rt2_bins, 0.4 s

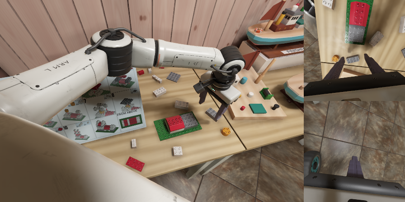R 73 -423 333, 19 -27 -94, -5 -96 26, 0. L 551 -42 816, 14 -8 -99, 55 84 1, 80. Base. Head 25 52. Camera 138 32 1305, 56 26 -79, 42 -91 0

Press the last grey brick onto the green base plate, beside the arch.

0 128 128 128 128 128 128 255 148 106 111 124 123 146 97 128 128 128 128 128
